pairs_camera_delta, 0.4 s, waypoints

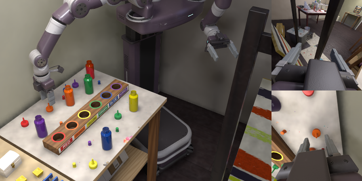R -407 41 1462, 0 78 62, -76 -40 51, 50. L 423 -161 1480, 25 78 -57, -97 16 -21, 94. Base. Camera 997, 0 -79 -62

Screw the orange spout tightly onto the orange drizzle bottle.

R: position x=-2 y=+39 z=+27 rotation rx=-0.3 ry=-0.2 rz=+0.3 | L: position x=+0 y=+0 z=+0 | base forward=+0 left=+0 turn_left=+0.0
